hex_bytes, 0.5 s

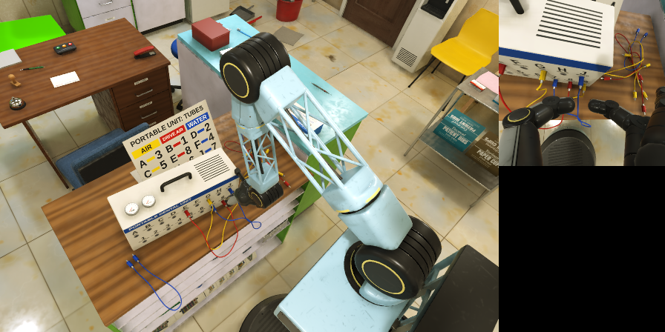R 65 1109 681, -27 83 49, 78 -11 61, 20, tips 0 -23 158, 30 125 157, 0 20 160, -30 120 161. Base. Camera 1303, 8 80 59, 100 -9 0

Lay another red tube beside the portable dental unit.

ADD9C672D94C45E651DDA8008008008008008008008008008007F080E800800800
